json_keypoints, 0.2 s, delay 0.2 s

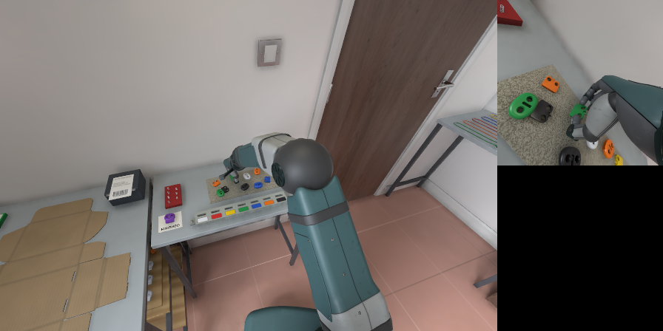R 620 329 19, 3 -7 -100, 82 57 -2, 15, tips 17 25 107, 17 66 108, 6 43 68. Base. Head 7 44. Camera 22 183 683, 71 9 -69, 12 -99 0
{"arm": {"points": [617.4, 337.3, 138.2, 606.2, 318.8, 18.9, 634.7, 338.9, 18.2], "thumb": [17.4, 24.9, 106.8], "index": [17.2, 66.2, 108.4], "middle": [6.2, 43.4, 68.1]}, "base": [0.0, 0.0, 0.000], "head": [0.124, 0.767]}

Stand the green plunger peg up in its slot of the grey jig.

{"arm": {"points": [563.2, 356.0, 120.0, 617.0, 313.1, 20.4, 628.2, 342.5, 18.8], "thumb": [17.1, 25.8, 105.5], "index": [17.9, 61.8, 106.6], "middle": [6.2, 43.4, 68.8]}}
